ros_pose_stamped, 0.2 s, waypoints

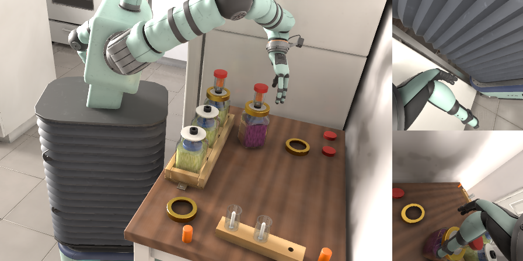R 518 -198 1000, -1 0 -100, -3 -100 0, 81, tips 13 -11 103, 18 90 104, 4 90 105. L 53 286 513, 0 0 -100, -65 76 0, 81, tips 13 10 103, 18 -89 104, 3 -89 105. Base. Camera 183 -1212 1521, 9 83 -55, 100 -5 8
right_pose: {position: {x: 0.5180, y: -0.1978, z: 0.9997}, orientation: {x: 1.000, y: -0.016, z: -0.007, w: 0.002}}
right_gripper: {position: 0.0806}
right_thumb: {thumb_x: 0.0131, thumb_y: -0.0106, thumb_z: 0.1032}
right_index: {index_x: 0.0177, index_y: 0.0895, index_z: 0.1041}
right_middle: {middle_x: 0.0035, middle_y: 0.0898, middle_z: 0.1053}
left_pose: {position: {x: 0.0528, y: 0.2856, z: 0.5131}, orientation: {x: 0.344, y: -0.939, z: 0.001, w: 0.000}}
left_gripper: {position: 0.0806}
left_thumb: {thumb_x: 0.0127, thumb_y: 0.0103, thumb_z: 0.1033}
left_index: {index_x: 0.0178, index_y: -0.0890, index_z: 0.1043}
left_middle: {middle_x: 0.0034, middle_y: -0.0895, middle_z: 0.1053}
base: {forward: 0.0000, left: 0.0000, turn_left: 0.000}

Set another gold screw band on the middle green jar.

right_pose: {position: {x: 0.5511, y: -0.2115, z: 0.9492}, orientation: {x: 0.998, y: -0.059, z: 0.002, w: 0.003}}
right_thumb: {thumb_x: 0.0131, thumb_y: -0.0106, thumb_z: 0.1034}
right_index: {index_x: 0.0176, index_y: 0.0895, index_z: 0.1042}
right_middle: {middle_x: 0.0039, middle_y: 0.0901, middle_z: 0.1052}
left_pose: {position: {x: 0.0530, y: 0.2855, z: 0.5127}, orientation: {x: 0.344, y: -0.939, z: 0.002, w: 0.000}}
base: {forward: 0.0001, left: 0.0001, turn_left: 0.000}
